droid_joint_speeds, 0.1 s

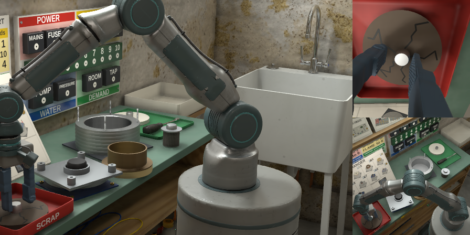R joints -45 37 92 0 50 67, 456 419 42, 0 0 -100, 38 93 0, 44. Torso joints 75. Base. Camera -357 1470 632, 34 -90 -27, -93 -36 4

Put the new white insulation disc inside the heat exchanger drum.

[0.15, -0.32, 0.15, 0.00, 0.17, -0.15, 0.51, 0.000, 0.000, 0.000, 0.00]
